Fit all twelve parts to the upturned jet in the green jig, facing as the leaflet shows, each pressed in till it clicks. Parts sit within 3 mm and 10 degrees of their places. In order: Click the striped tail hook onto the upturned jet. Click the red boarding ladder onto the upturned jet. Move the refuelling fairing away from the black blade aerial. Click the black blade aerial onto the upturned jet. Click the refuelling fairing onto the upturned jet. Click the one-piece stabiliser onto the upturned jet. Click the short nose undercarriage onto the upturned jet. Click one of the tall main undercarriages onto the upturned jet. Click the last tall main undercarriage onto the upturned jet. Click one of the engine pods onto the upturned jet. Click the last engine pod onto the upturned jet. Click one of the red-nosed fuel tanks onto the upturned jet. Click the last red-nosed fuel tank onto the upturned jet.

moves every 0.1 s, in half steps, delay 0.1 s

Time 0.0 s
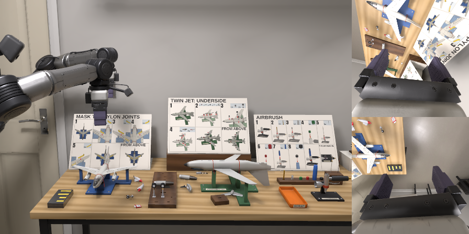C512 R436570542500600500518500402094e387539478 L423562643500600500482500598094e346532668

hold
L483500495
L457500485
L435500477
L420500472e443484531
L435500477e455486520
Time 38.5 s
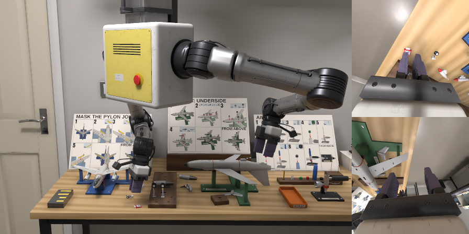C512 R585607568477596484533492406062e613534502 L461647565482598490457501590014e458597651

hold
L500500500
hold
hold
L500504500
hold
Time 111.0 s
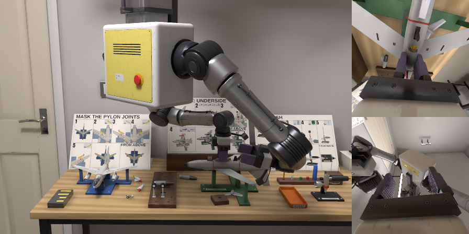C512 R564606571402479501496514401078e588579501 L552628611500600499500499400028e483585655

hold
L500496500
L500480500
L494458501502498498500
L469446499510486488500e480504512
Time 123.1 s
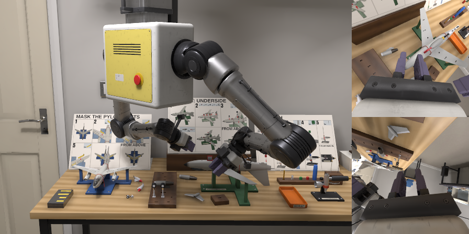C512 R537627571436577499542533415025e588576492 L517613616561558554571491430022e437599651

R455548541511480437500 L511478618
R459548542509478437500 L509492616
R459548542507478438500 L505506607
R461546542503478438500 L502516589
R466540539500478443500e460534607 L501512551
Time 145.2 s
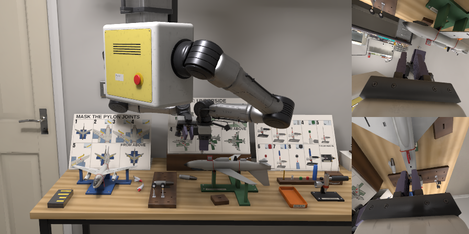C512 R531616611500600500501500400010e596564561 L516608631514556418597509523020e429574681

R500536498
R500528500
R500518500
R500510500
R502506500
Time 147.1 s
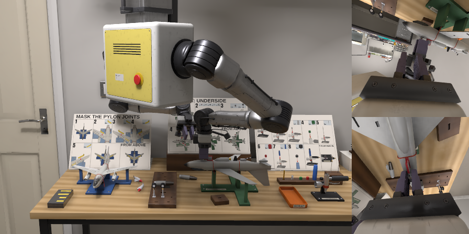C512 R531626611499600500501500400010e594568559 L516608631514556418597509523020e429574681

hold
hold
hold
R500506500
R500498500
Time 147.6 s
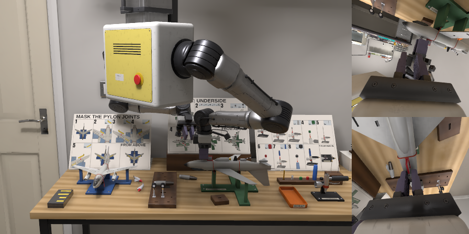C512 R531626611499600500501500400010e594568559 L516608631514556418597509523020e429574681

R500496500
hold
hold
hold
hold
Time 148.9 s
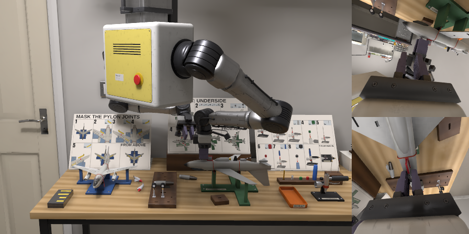C512 R531626611499600500501500400012e594568559 L516608631514556418597509523020e429574681

R500488500
R500468498
R482458489
R448464469
R420478453
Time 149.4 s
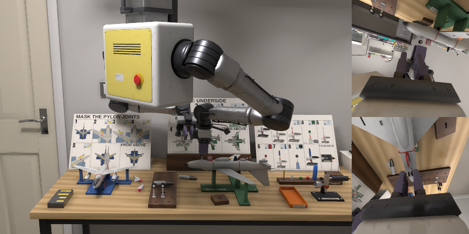C512 R530619610499600501501501400016e595566560 L516608631514556418597509523020e429574681

R411494445
R411506445
R409516445
R409524447
R411528447500502498500e434538528
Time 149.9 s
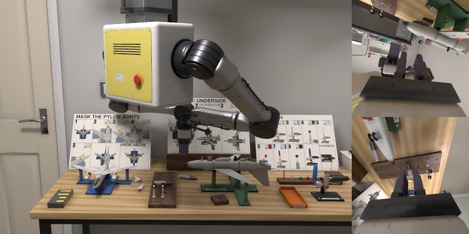C512 R504619595499600500501500400016e579579567 L516608631514556418597509523020e429574681

R415536448e435528534
R418542452
R427548454
R438550462
R459540477
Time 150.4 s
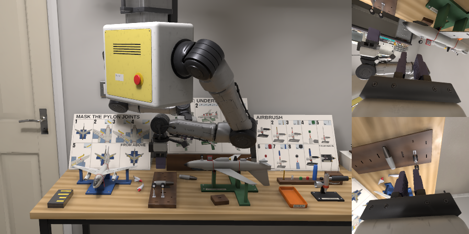C512 R484628583500600500500500400016e564587570 L516608631514556418597509523020e429574681

R482518489
R497504496
hold
hold
hold
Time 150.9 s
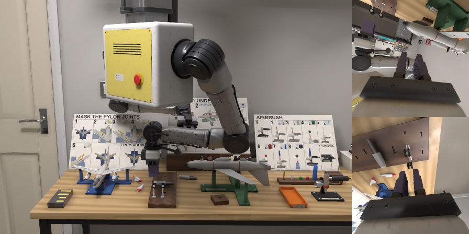C512 R478634579500600500500500400016e559590569 L516608631514556418597509523020e429574681

hold
R502502502
R502504502
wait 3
R500520500500500500509
R500542500
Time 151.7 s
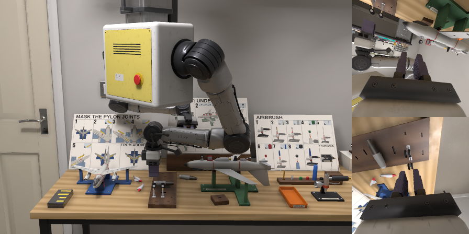C512 R479634579500600500500500400016e560590569 L516608631514556418597509523020e429574681

R500548498
R500542500
R500534500
R500526498
R500518500
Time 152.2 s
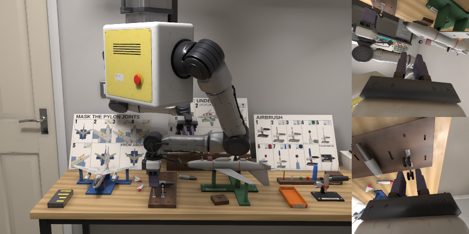C512 R479645580500600500500500400025e559592566 L516608631514556418597509523020e429574681

R500512502
hold
hold
R500500500
hold
R500500500500500500475
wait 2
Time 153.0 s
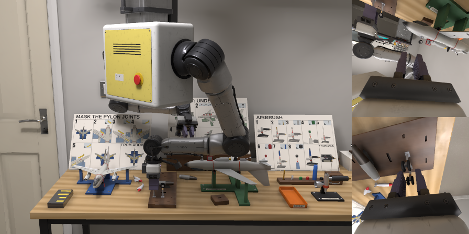C512 R479648579500600500500500400025e559592566 L516608631514556418597509523020e429574681

hold
hold
hold
R500496500
R501476504
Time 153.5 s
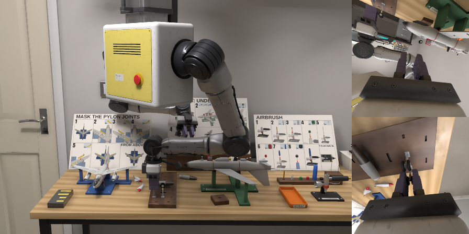C512 R479648579500600500500500400013e559592566 L516608631514556418597509523020e429574681

R504454511
R512434532
R521424549
R533420559
R541420560
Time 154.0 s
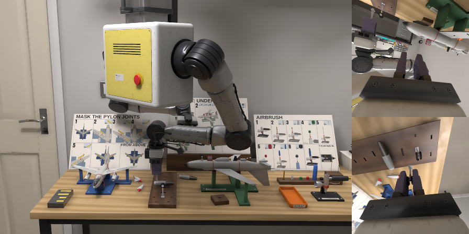C512 R482632587500600500500500400013e562587571 L516608631514556418597509523020e429574681

R549422558
R557426555
R564430551e551452511
R572434550e555452502
R579442545
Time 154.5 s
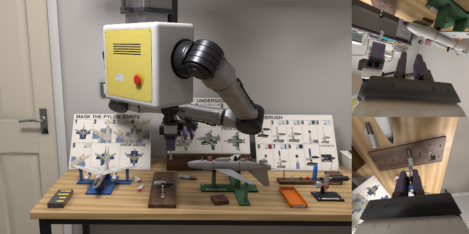C512 R499610604500600500500500400013e577572578 L516608631514556418597509523020e429574681

R586448539
R594458534
R599468529
R605480518
R607492507
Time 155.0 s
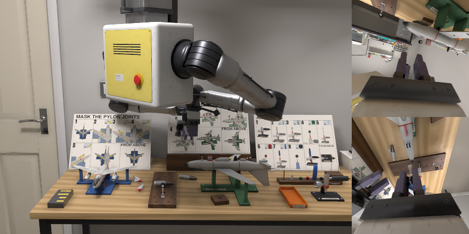C512 R522600612500600500500500400013e591560573 L516608631514556418597509523020e429574681

R605512495
R599530484
R588548470
R576560458
R557566453
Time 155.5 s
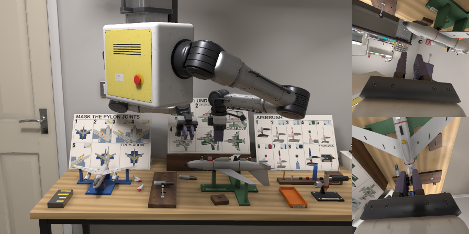C512 R550609606500600500500500400013e606554547 L516608631514556418597509523020e429574681

R537560459
R518538474
R506512491
hold
hold
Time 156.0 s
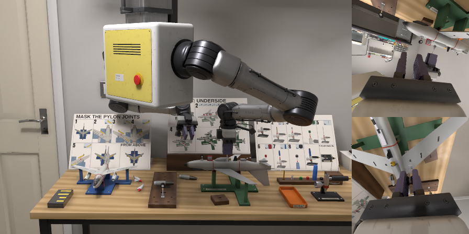C512 R556617600500600500500500400013e607556539 L516608631514556418597509523020e429574681

R498518500
R498534500
R498536500
R500526502
R502516502
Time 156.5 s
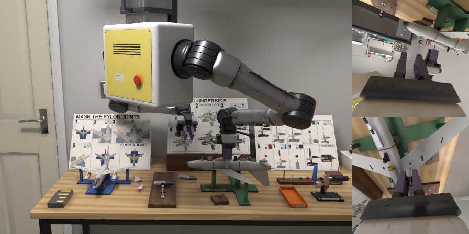C512 R555624601500600500500500400013e606559539 L516608631514556418597509523020e429574681

R500510500
R500506500
R500504500
R500502500
R498502500
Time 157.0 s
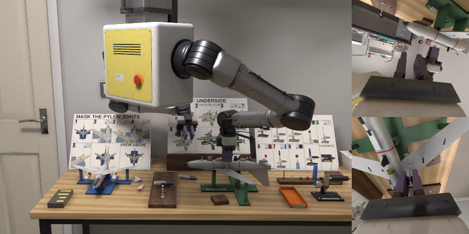C512 R556626601500600500500500400013e605560539 L516608631514556418597509523020e429574681

R500502500
R502502498
hold
R500502500
hold
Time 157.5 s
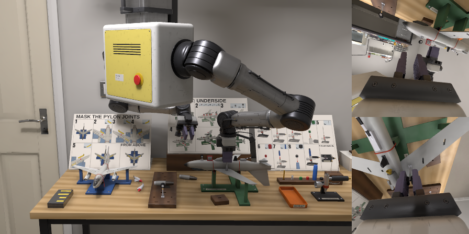C512 R556626600500600500500500400013e605560538 L516608631514556418597509523020e429574681

hold
hold
R500504500
R500508500
R500512500
R500518500
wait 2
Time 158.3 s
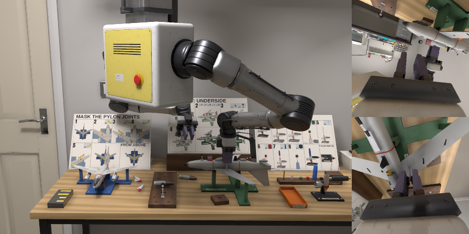C512 R556627601500600500500500400013e605560539 L516608631514556418597509523020e429574681

hold
R500506498
R500498500
R500496500
hold
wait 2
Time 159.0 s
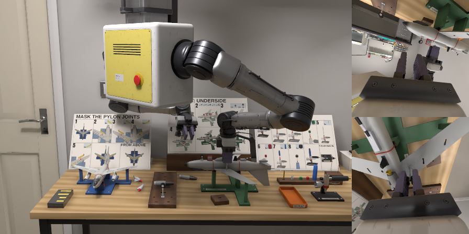C512 R556627601500600500500500400013e605560538 L516608631514556418597509523020e429574681

R500496500498500500510 L500502500502500500505
R500496500498500500506
L500500500
hold
hold
hold
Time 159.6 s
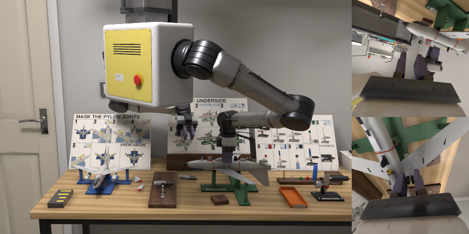C512 R556626601500600500500500400019e605560539 L516608631514556419597509523025e429574681

R500488500 L494506491505506493500
R502466500 L487514474515516483500
R516450485 L478520455528526473500
R539446458 L472522444534534465500
R560458438 L469522441536538463500
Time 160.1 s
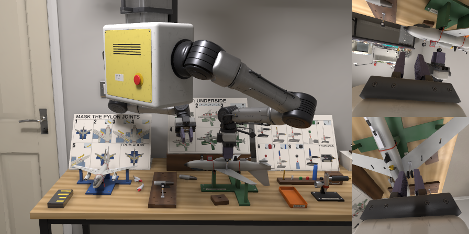C512 R558618598500600500500500400019e609554533 L512611625512566426599492509025e428575680

R570480426 L469522439534542465500
R576496423 L467520439535544469500
R577504421 L467520439535546471500
R574504426 L467520441536548473500
R566502435 L467520441535550478500
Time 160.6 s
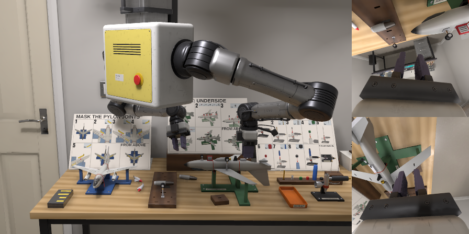C512 R576614580500600500500500400019e612545511 L504617610509583444589468467025e429578677

R547500455 L469520441533552480500
R521500480 L469522443533552482500
R503500495 L468524445534554486500
L468526445532554488500
L470530445531556492500
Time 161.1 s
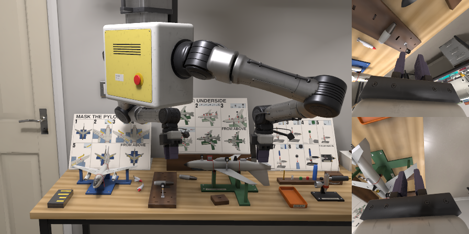C512 R585614570500600500500500400019e610540498 L495623594505595470554472421025e441586670

L470536446531556494500
L476538456530554497500
L479540465527548501500
L486532478519534503500
L494514489
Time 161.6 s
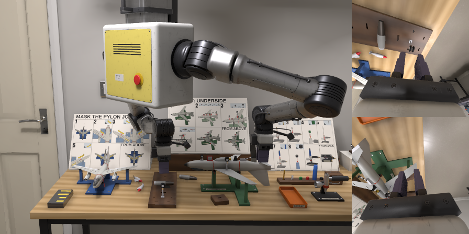C512 R585614570500600499500499400019e610540498 L488632581501600497507496400025e458593659

hold
L500500500500500500500
hold
hold
L500520500
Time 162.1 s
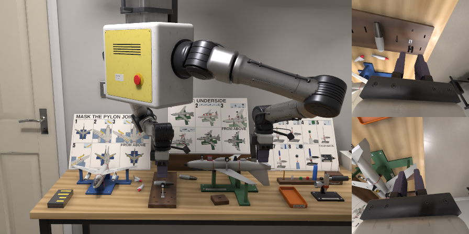C512 R585614570500600500500500400019e610540498 L487634579500600500500500400025e461593657

L500540500e485504497
L500548500e485506497
L500544500500502500500e489504496
L500534502
L498524500
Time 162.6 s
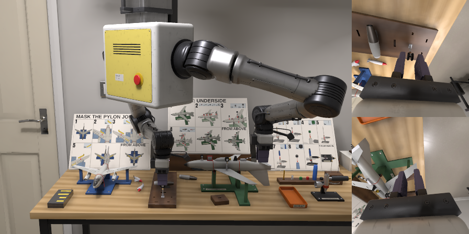C512 R585614570500600500500500400019e610539498 L488645579500600500499500400025e458594656

L500518500
L500512500
L500506500
hold
hold
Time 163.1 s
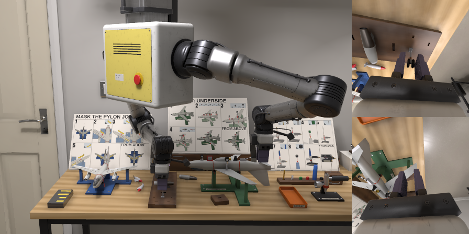C512 R585614570500600500500500400019e610540498 L487648580500600500499500400025e457595655

hold
hold
L500500500500500500475
hold
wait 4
L502496500
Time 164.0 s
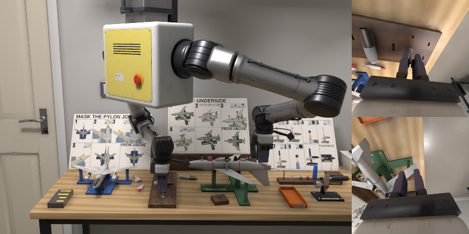C512 R585614570500600500500500400019e610540498 L487648580500600500499500400013e457595655

L504472501
L509444504
L523420516
L539406525
L553404533
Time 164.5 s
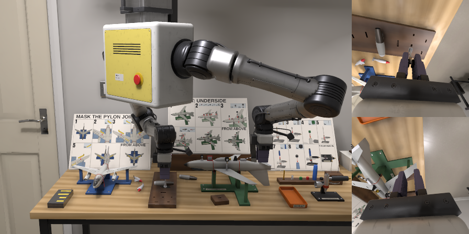C512 R585614570500600500500500400019e610540498 L491635582501600500499500400013e460593657

L564410539
L573418546e570442540
L580426549500498500500e587414553
L587434553e572412550
L590444557e546430539
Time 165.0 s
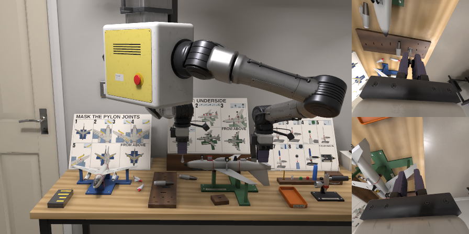C512 R585614570500600500500500400019e610540498 L510612593501600500500500400013e478578667

L592456557e530446529
L596468560e524452522
L600484561e521458516
L601500563e520468509
L596522560
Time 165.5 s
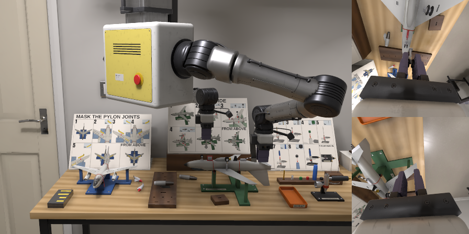C512 R585614570500600500500500400019e610539498 L536603609500600500500500400013e487563675

L589544555
R500500500 L569564544
L548570530
L523548514
hold
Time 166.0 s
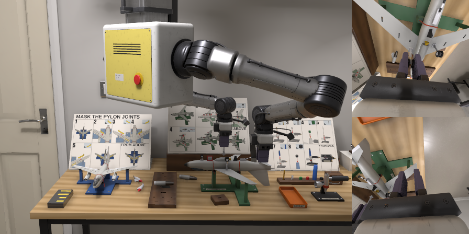C512 R585614570500600499500499400019e610540498 L555616621500600500500500400013e491562673

L498504500
hold
hold
hold
L500518500
L500534500
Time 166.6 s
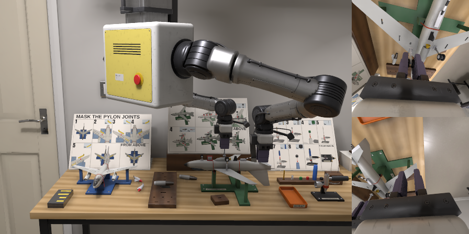C512 R585614570500600500500500400019e610540498 L555619622500600500500500400013e491563672

L500536498
L500526500
L500518500
L500510500
L500506500
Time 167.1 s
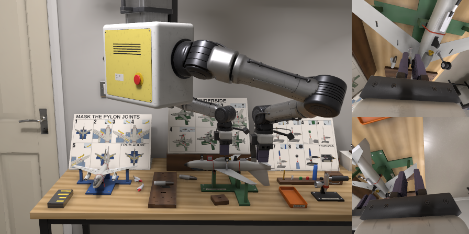C512 R585614570500600500500500400019e610540498 L555625621500600500500500400013e490566670

L500504502
hold
L498502500
hold
L500502498
hold
L500504500
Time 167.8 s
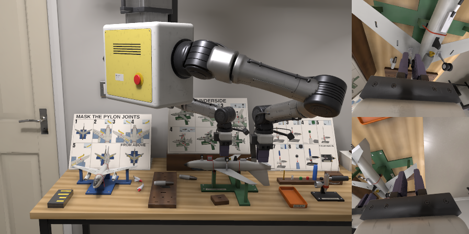C512 R586614570500600500500500400019e610540498 L555626621500600500500500400013e490566670

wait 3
L500504500
L500508500
L500512500
L500518500
hold
